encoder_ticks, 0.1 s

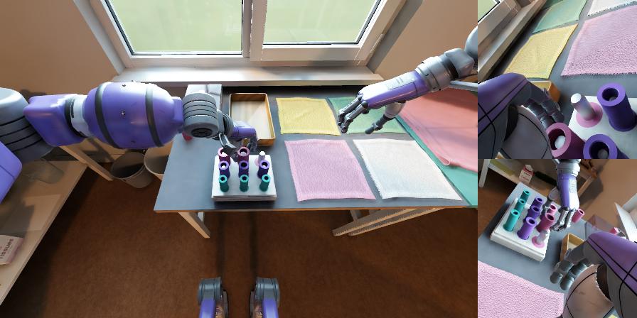R joints 102 72 -63 93 116 -79 -61, 486 -311 199, 0 0 -100, 20 98 0, 46, tips 15 17 125, 23 77 126, 6 77 125, -10 40 66. L joints 111 35 -97 112 54 -50 42, 489 -15 89, -2 -2 -100, -69 73 0, 50, tips 15 -14 125, 24 -79 125, 6 -79 125, -10 -40 65. Torso joints 345. Base. Head 0 55. Camera 182 0 494, 57 0 -82, 0 -100 0
3206,2866,1330,3101,3367,1154,1358,46,15,17,125,23,77,126,6,77,125,-10,40,66,3314,2446,946,3320,2661,1478,2529,50,15,-14,125,24,-79,125,6,-79,125,-10,-40,65,345,0,0,2048,2047,2674

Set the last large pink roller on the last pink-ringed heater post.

3206,2866,1330,3101,3367,1154,1358,45,15,16,125,23,77,126,6,76,125,-10,41,65,3317,2446,947,3322,2665,1476,2528,51,15,-14,125,24,-80,125,6,-80,125,-10,-40,65,345,0,0,2048,2045,2674
